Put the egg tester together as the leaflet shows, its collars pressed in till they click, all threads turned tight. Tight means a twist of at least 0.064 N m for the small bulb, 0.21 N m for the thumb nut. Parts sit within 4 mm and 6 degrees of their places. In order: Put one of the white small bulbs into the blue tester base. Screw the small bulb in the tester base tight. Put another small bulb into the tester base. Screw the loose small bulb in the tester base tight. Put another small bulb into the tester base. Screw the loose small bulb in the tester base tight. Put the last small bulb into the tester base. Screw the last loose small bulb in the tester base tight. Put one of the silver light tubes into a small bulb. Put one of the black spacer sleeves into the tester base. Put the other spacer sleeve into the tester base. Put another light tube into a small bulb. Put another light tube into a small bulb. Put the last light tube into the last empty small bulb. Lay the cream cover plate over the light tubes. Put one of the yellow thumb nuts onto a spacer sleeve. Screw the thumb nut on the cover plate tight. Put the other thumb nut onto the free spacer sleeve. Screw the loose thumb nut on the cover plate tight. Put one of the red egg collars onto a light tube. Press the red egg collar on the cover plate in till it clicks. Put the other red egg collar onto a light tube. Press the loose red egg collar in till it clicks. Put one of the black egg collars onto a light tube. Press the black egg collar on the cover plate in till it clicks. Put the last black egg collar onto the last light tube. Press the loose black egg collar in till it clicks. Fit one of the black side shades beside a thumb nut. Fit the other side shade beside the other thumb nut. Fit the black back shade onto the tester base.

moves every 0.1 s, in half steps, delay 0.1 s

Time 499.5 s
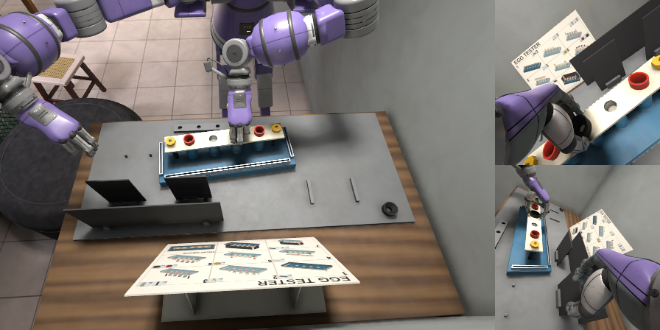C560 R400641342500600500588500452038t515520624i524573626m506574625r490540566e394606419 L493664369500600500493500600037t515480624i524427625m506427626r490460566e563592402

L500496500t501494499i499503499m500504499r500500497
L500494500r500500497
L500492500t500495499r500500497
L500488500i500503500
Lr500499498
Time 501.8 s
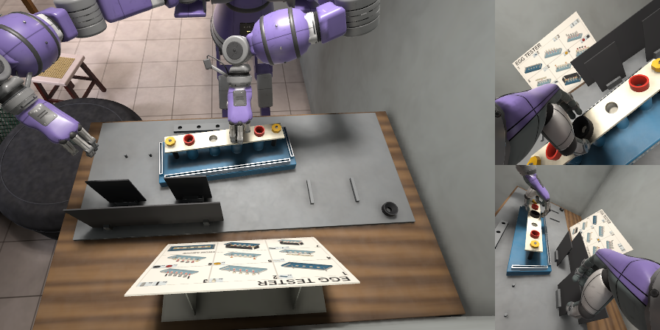C560 R400641342500600500588500452038t515520624i524573626m506574625r490540566e394606419 L493661369500600500493500600047t515484624i524422626m506422626r490459566e563590403

L521438492t500502500e526464518
L548464480500496500500e545484517
L574496470500494500500e562502517
L589516463500494500500e569512519
L596524460502494499500
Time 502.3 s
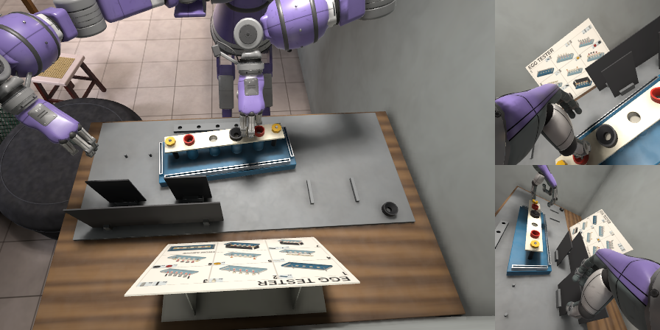C560 R400641342500600500588500452038t515520624i524573626m506574625r490540566e394606419 L502650366500600499491501600051t515486624i524420626m506420626r490460566e572584407

L598528459500494500500
L596528460500494500500
L598528459500492500500e557518528
L598526459500492500500
L596526460500494500500
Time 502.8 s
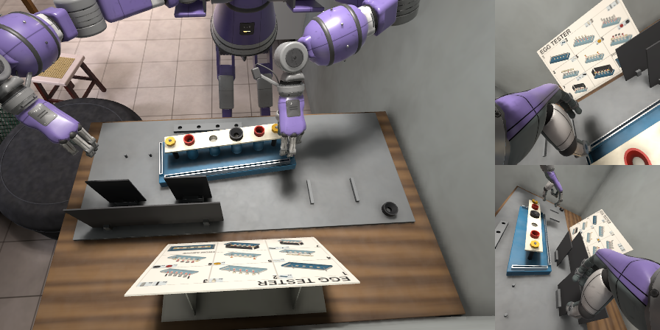C560 R400641342500600500588500452038t515520624i524573626m506574625r490540566e394606419 L528657355500600500485500599051t515486624i524420626m506420626r490460566e590590414

L596528460500494500500
L596526460497492499500e537520525
L598526459497492499500e529516521
L596526460500494500500
L596528460500494500500
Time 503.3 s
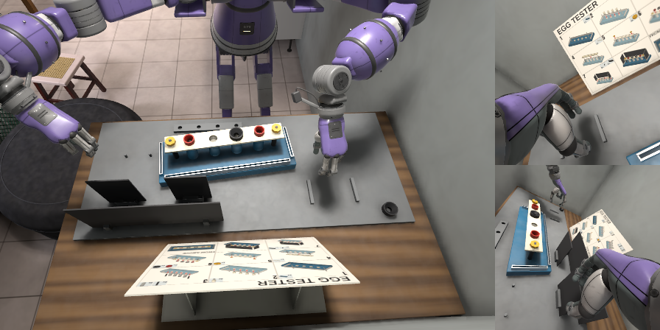C560 R400641342500600500588500452038t515520624i524573626m506574625r490540566e394606419 L554664344500600500479500598051t515486624i524420626m506420626r490460566e601596420

L598526459500494500500
L598526459500492500500e512520508
L598526459497492499500e504520500
L596526460497494499500e500522496
L594526461498494501500e494522489
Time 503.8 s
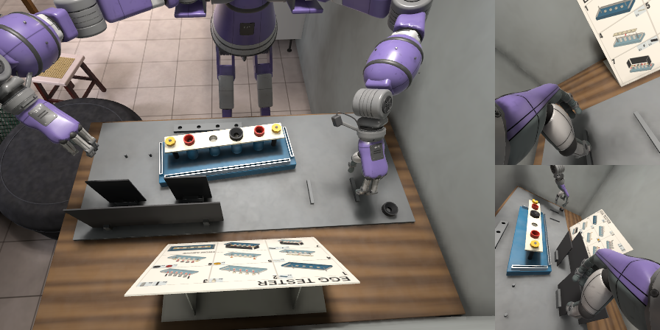C560 R400641342500600500588500452038t515520624i524573626m506574625r490540566e394606419 L580671333500600500473500596051t515486624i524420626m506420626r490460566e605602422

L589526463500494500500
L578520464499494498500
L569522472499494498500
L552518479
L539518483
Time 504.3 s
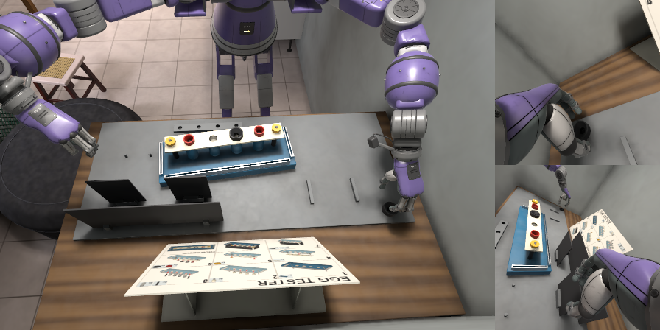C560 R400641342500600500588500452038t515520624i524573626m506574625r490540566e394605419 L603678324500600501468500595051t515486624i524420626m506420626r490460566e602609419

L520512490
hold
hold
L500498500500498500500
hold
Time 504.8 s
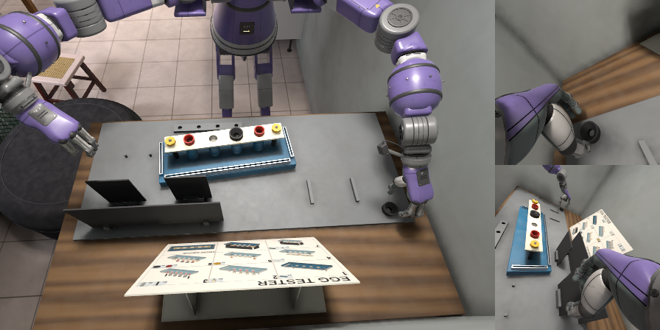C560 R400641342500600500588500452038t515520624i524573626m506574625r490540566e394605419 L608680321500600500468500595051t515486624i524420626m506420626r490460566e599613417

hold
L499518496
L497536493
L496544495
L499538496
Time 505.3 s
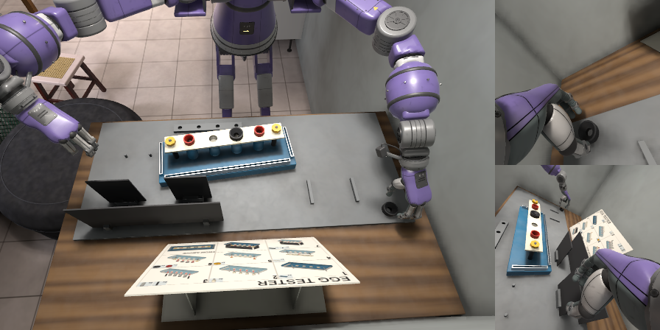C560 R400641342500600500588500452038t515520624i524573626m506574625r490540566e394605419 L608682321500600500467500594051t515486624i524420626m506420626r490460566e598615416

L502528499
L500520500
L498510501
hold
hold
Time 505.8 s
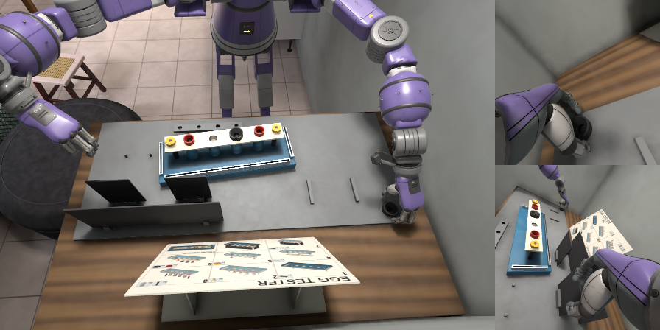C560 R400641342500600500588500452038t515520624i524573626m506574625r490540566e394605419 L608691320500600500467500594051t515486624i524420626m506420626r490460566e596620415

Lt500497500i500503500m500504500
Lt500495500i500505500m500506500
Lt500495500i500505500
Lt500495500i500506500m500506500
Lt500496500i500506500m500506500
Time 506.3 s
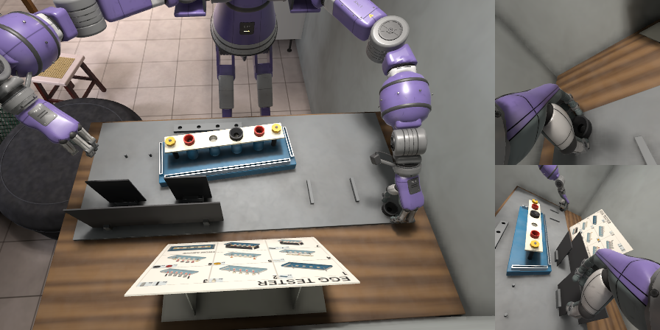C560 R400641342500600500588500452038t515520624i524573626m506574625r490540566e394605419 L608691320500600500467500594043t515482624i524424626m506425626r490460566e596620415

Lt500496500i500506500m500506500
Lt500501500i500503500m500501500
Lt501495499i499502499m500502498r500500499
L500502500t501492499i499502499m500503498r500500497
hold
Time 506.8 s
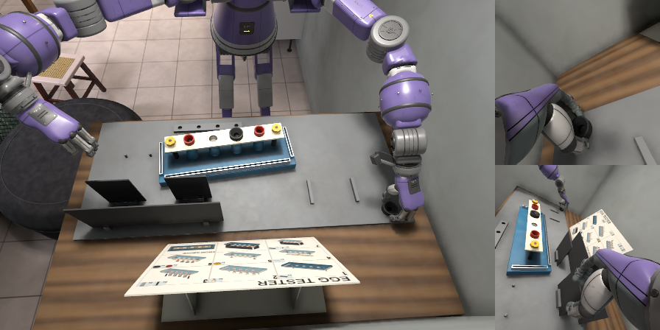C560 R400641342500600500588500452038t515520624i524573626m506574625r490540566e394605419 L608690320500600500467500594037t515482625i524430626m506429626r490460566e596620415

Li500503500r500500497
L500500500r500500497
Lr500500497
L500496500
L498476501r500499498
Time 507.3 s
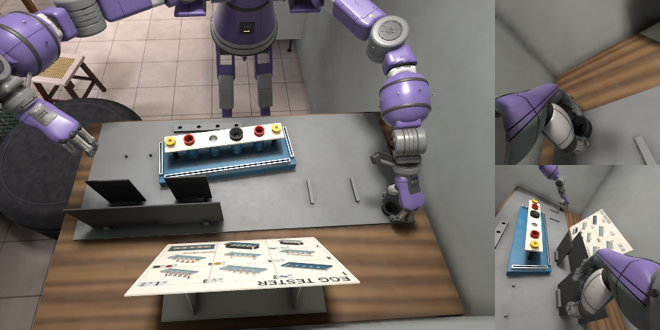C560 R400641342500600500588500452038t515520624i524573626m506574625r490540566e394605419 L608691320500600500467500594036t515480624i524429626m506429625r490459561e596620415

L491456503e516462509
L460450513500502500500
L427458527500504500500
L404464534500506500500
L396468537500506500500
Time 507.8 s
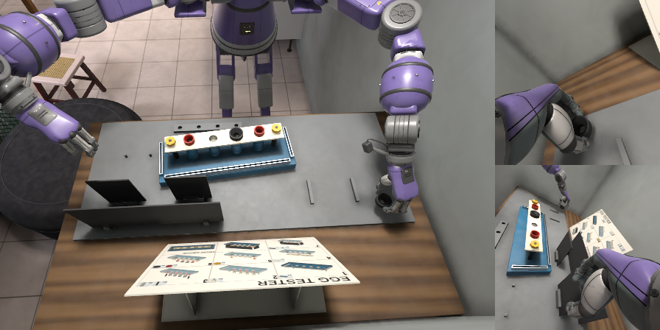C560 R400641342500600500588500452038t515520624i524573626m506574625r490540566e394606419 L597680324501600500469501595036t515480625i524429626m506429625r490458559e600610418

L394470537501506502500e505466507
L392470536501508502500e496466500
L392470536502508499500
L391470539502506499500
L394470537503506501500
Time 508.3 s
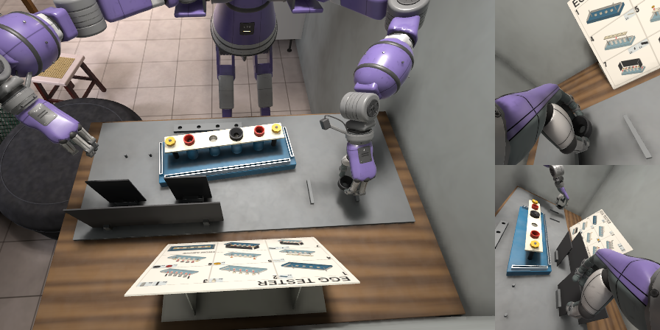C560 R400641342500600500588500452038t515520624i524573626m506574625r490540566e394606419 L569672334501600499475501597036t515480625i524429626m506429625r490458559e601601419

L394470535501506502500e473476480
L392468536500506500500e461470476
L392470536502506499500e459474475
L393470538503508501500t499493499m500503500e457476476
L393468538501508502500e450476474
